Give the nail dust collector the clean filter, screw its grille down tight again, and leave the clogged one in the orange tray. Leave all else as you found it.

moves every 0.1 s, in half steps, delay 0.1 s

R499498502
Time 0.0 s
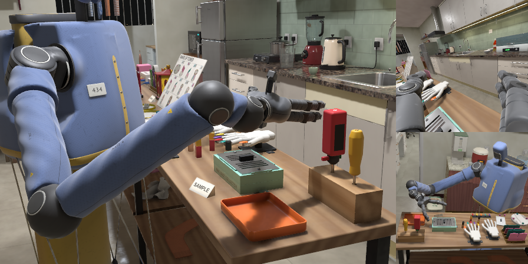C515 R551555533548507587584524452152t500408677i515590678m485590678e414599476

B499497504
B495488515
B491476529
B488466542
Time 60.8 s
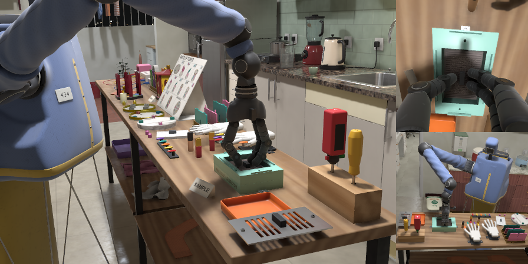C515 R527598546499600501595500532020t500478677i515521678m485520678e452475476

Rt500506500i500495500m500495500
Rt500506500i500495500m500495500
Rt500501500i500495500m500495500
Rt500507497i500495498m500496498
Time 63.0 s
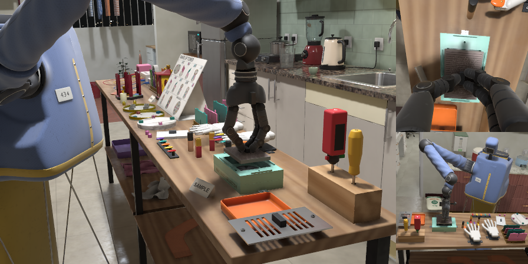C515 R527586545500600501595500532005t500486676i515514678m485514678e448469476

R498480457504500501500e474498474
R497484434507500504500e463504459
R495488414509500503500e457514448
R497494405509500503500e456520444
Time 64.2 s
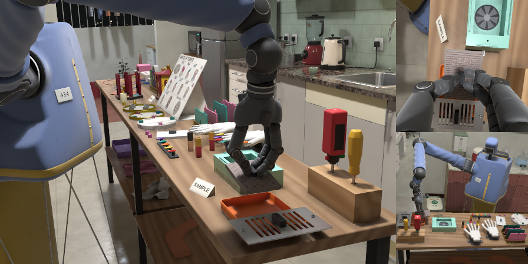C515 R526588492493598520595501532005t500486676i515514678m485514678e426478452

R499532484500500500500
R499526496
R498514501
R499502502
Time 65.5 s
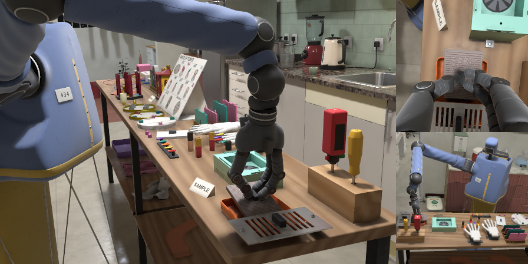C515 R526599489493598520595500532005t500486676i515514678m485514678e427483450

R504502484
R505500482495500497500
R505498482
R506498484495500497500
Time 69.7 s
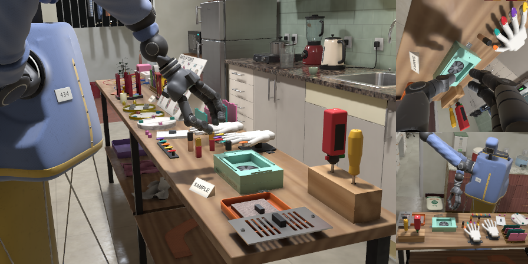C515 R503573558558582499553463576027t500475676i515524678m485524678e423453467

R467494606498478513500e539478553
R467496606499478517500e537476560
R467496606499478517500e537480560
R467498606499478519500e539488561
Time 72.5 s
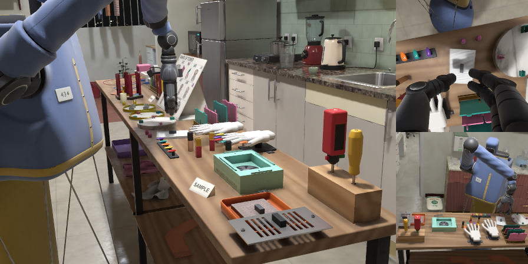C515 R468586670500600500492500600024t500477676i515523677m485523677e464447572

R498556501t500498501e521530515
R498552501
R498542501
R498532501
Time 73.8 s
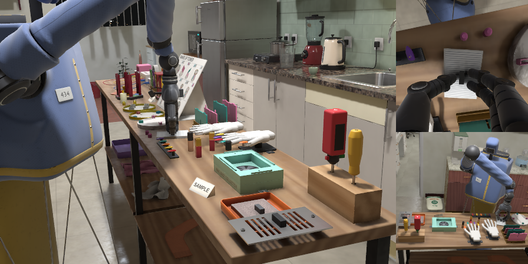C515 R468604670500600500492500600019t500478677i515520678m485520678e471459577

Rt500506500i500496500m500496500
Rt500506500i500496500m500496500
Rt500506499i500495500m500496500
Rt500500499i500496500m500496500
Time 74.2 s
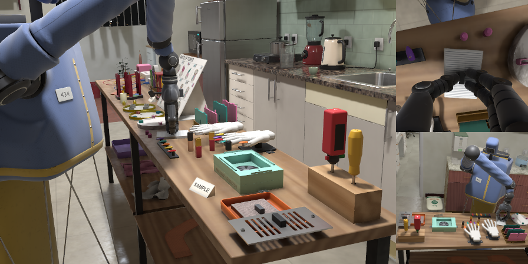C515 R468604670500600500492500600010t500483677i515516678m485516678e471459577

Rt500506498i500497499m500497499
Rt500517492i500489495m500489495
Rt500528486i500482491m500482491
Rt500529484i500479490m500479490
hold
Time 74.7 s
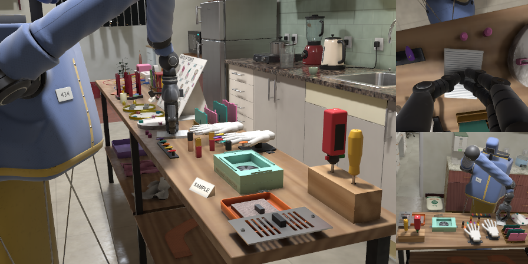C515 R468604670500600500492500600005t500486676i515514677m485514677e472459577

Rt500528485
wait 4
R498500499
hold
hold
hold
R498482501e492486494
R498460501
R498438501
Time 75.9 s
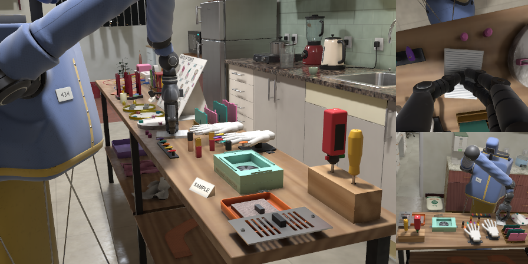C515 R468602670500600500492500600005t500486676i515514677m485514677e470456576

R499426496
R506422479500504500500e474458454
R517426459501512502500e475460437
R528436440502518501500e483472415
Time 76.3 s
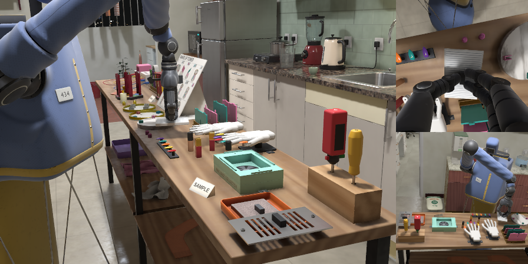C515 R469587667500600501494499600005t500486676i515514677m485514677e464447567

R536448425502524501500e488482403
R541468413502528501500e493496398
R543484408502530501500e496506397
R545494405502530501500e497512399
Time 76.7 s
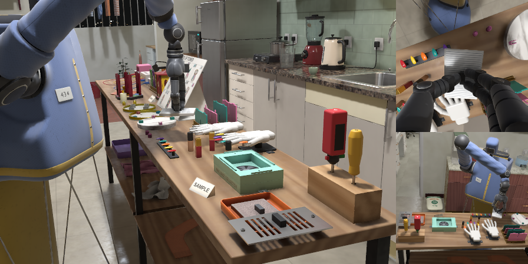C515 R476578652499600503510497599005t500486676i515514677m485514677e462445550

R547498405502530501500e493514400
R544500403502530501500e488516403
R544498403501530502500e485516406
R545498405501530502500e483518409
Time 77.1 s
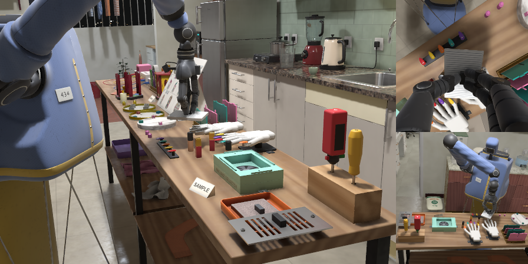C515 R486578631499600506532495595005t500486676i515514677m485514677e461448528

R545498405502530501500e480518412
R547498405502530501500
R547498405502530499500
R545500405500530500500t500527486i500478490m500479490
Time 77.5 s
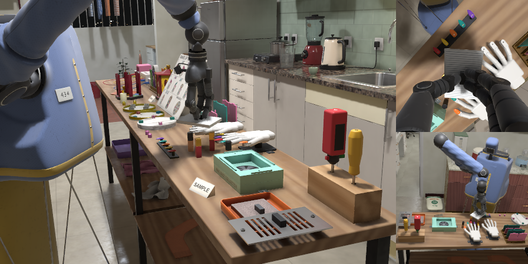C515 R497578607499600509555493583005t500486676i515514677m485514677e455453504

R545498405501530502500e471518429
R547496405502530501500e469518432
R545496405502530499500e470520434
R545498405502530499500e471522438
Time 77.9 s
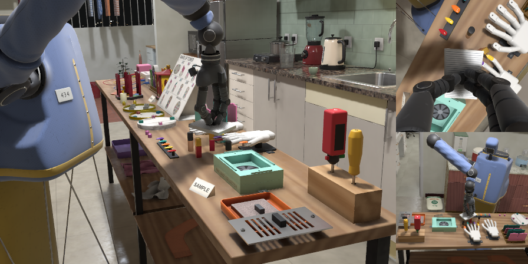C515 R506578589499599511570493571005t500486676i515514677m485514677e450456492

R545498405502530501500e473522443
R545498405502530501500e474524447
R545498405501530502500e475524451
R546504409500530500500e479526456
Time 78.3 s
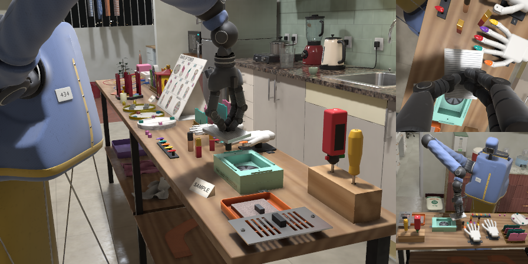C515 R518578565501599514586492551005t500486676i515514677m485514677e442462476

R543512414502528499500e484528459
R533524430502522499500
R524532447500516500500
R512534471498510501500
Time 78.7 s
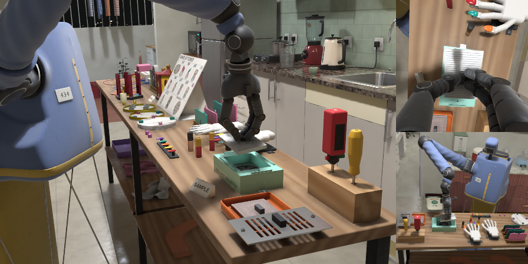C515 R525581549503599515593492535005t500486676i515514677m485514677e439466470

R506526492
R501514502
R499502502499500498500
hold
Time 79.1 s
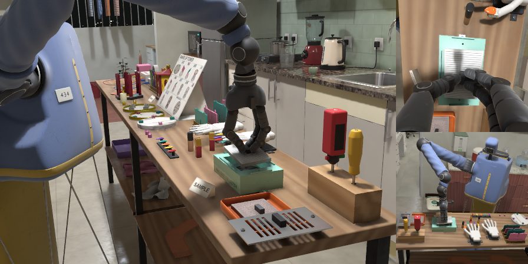C515 R528588545503599515595493531005t500486676i515514677m485514677e441470468

hold
hold
hold
R499496504
R500496506
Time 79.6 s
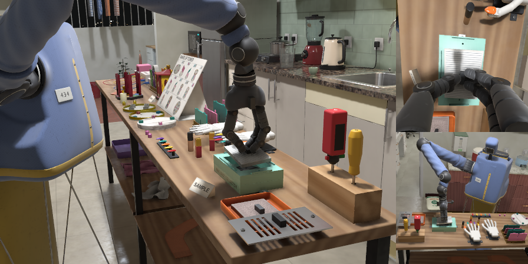C515 R528588545503599515595492531005t500486676i515514677m485514677e440470468

hold
hold
hold
R496500501
R496504499
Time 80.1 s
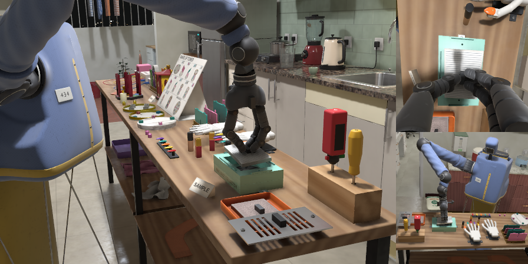C515 R528587545503599515595492531005t500486676i515514677m485514677e440470468

R496506499
R498506501501500502500
R497506503
R494506502500500500500
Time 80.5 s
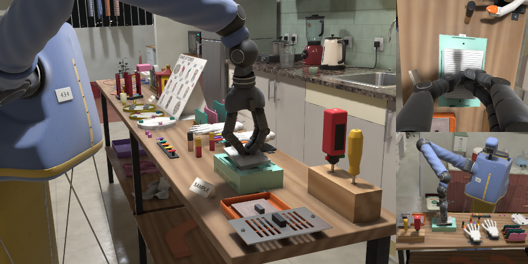C515 R527589544503599515595493531005t500486676i515514677m485514677e441471468

R494506500
R498508499e499504496
R499510498
R500510500
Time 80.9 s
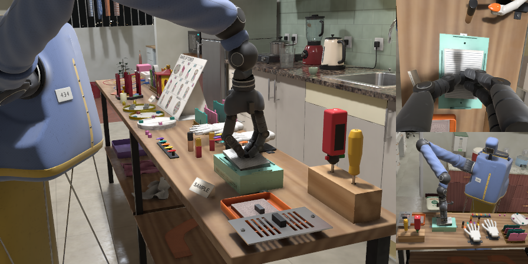C515 R527591544503599515595492531005t500486676i515514677m485514677e441472467

R499510502498500501500
R499510504494500502500
R498510507490500503500
R500508508488500503500t500526487i500478489m500478490
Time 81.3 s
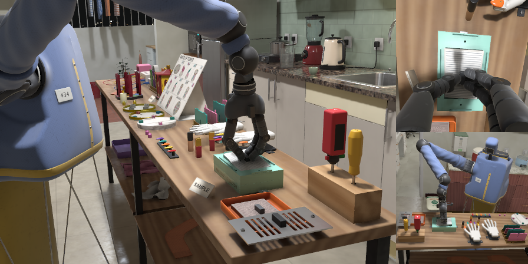C515 R527594544502599513595494531005t500486676i515514677m485514677e444472470

R500508508486500502500
R500510508486500502500
R500510506488500503500
R499510504492500502500
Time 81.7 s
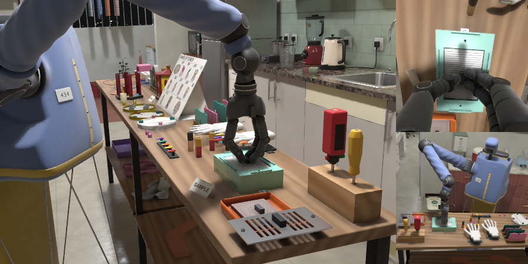C515 R527595545500600505595498531005t500486676i515514677m485514677e448470475

R497510503
R497512503
R499512502
R499512502
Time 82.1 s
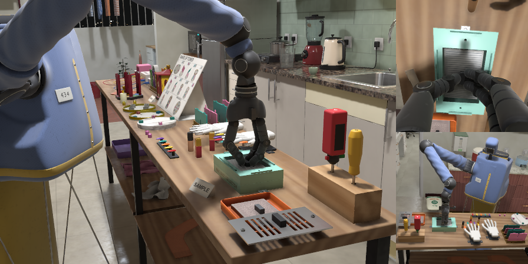C515 R527598545499600501595500531005t500486676i515514677m485514677e450470478

R499512502
R499516502e506508500
R499498502t500528485i500479491m500479491e501504498
Re500510492
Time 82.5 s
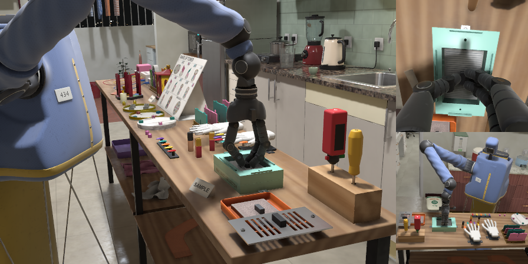C515 R527599545499600501595501531005t500486676i515514677m485514677e451470479

hold
hold
hold
hold
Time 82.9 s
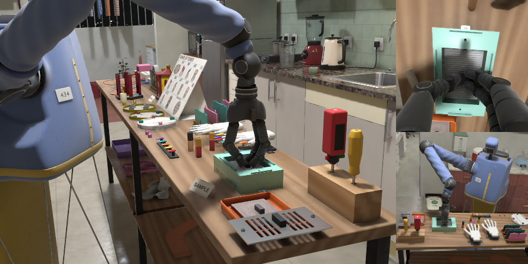C515 R527598545499600501595500531005t500486676i515514677m485514677e451471478

Rt500516493i500488495m500488495
Rt500502500i500499500m500499500
Rt500499500i500501500m500501500
Rt500497500i500502500m500502500
Rt500496500i500503500m500503500
Rt500492500i500507500m500507500
Rt500490500i500508500m500509500
Rt500490500i500509500m500509500
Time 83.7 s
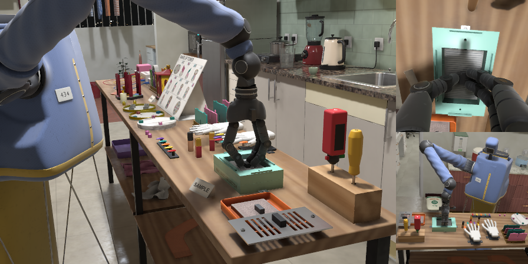C515 R527599545499600501595500531019t500479676i515521677m485521677e450471478

Rt500492501i500507501m500508501
Rt500496501i500503501m500503501
Rt500503500i500498500m500499500
Rt500511497i500492498m500493498
Rt500518494i500487496m500487496
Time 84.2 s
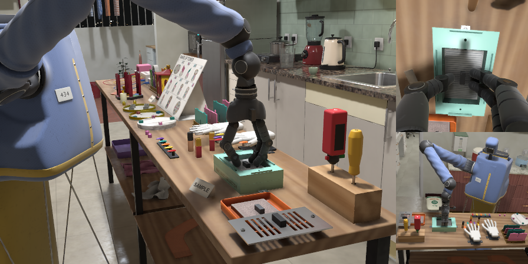C515 R527598545499600501595500531028t500474676i515525678m485525677e450471478

Ri500488497
R499488502t500492503i500505502m500504502
R499468502t500487505i500509503m500508504
R500450492t500487505i500509503m500508504
